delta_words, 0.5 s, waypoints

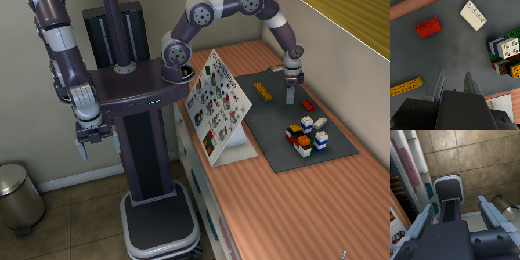R -343 751 766, 0 100 0, -96 0 -27, 94. L 346 858 1149, 7 100 -1, -25 1 -97, 43. Base. Camera 975, -4 66 75, 100 6 0

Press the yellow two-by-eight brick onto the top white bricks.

R right 0 L left 48 down 29 away 115 tipaway 2 cw 34 tipleft 2 B500500500
